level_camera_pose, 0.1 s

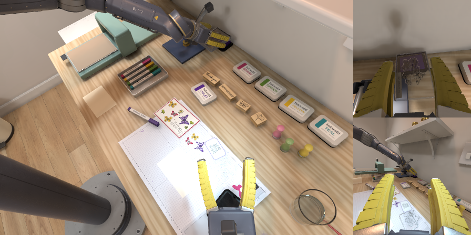R 44 489 162, 1 -14 99, 100 -1 -2, 82. L 83 613 747, 63 62 46, 59 0 -81, 84. Camera 671, -12 85 51, 99 14 0
R511622291501486599600499498082 L521653437563562546559500419084

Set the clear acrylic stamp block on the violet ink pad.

R511622290501487599600499499082 L524656440564562547559500419074
